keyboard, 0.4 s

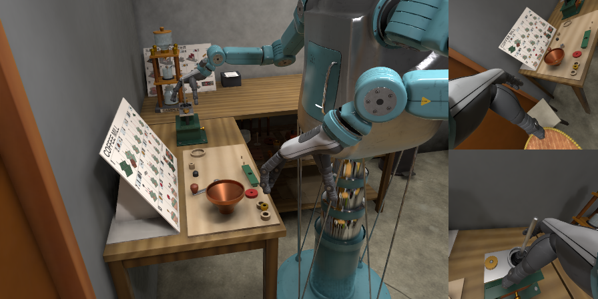R -186 419 1283, -22 90 -37, -86 0 51, 96, tips 15 -12 123, 24 105 124, 6 106 125. L 122 347 499, 0 100 0, 93 0 -36, 96, tips 15 12 123, 21 -106 124, 4 -106 125. Base. Camera 588, -2 46 89, 100 5 0

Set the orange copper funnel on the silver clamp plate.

R> r54 s39 i2 q2 l3 x30 thumb 0 17 1 index 0 -18 1 middle 0 -17 0
